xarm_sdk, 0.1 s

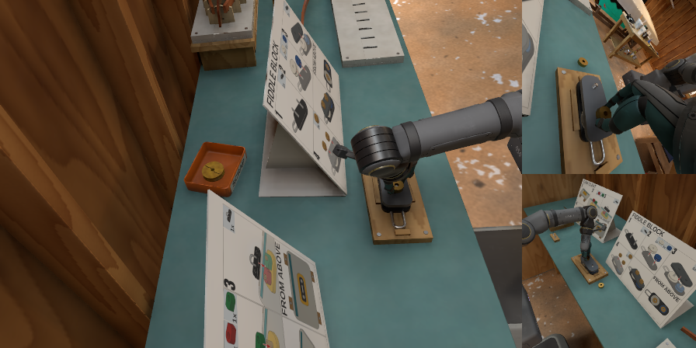R 495 109 65, 0 0 -100, -75 -66 0, 12, tips 12 22 105, 12 56 105, 6 38 52. Base. Camera 677 622 724, 10 -65 -76, -99 -2 -12
arm.set_servo_cartesian([494.6, 109.1, 64.5, -179.9, -0.2, -48.6])
arm.set_gripper_position(131)
arm.move_thumb(12.2, 21.8, 104.5)
arm.move_index(12.4, 56.1, 104.7)
arm.move_middle(5.5, 37.6, 52.5)
base.move(0.0, 0.0, 0.0)

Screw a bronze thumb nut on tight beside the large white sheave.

arm.set_servo_cartesian([494.6, 108.7, 64.8, -179.9, -0.1, -48.6])
arm.set_gripper_position(179)
arm.move_thumb(11.9, 18.4, 104.7)
arm.move_index(12.3, 59.6, 105.0)
arm.move_middle(5.5, 37.7, 52.4)
base.move(-0.2, -0.1, 0.0)
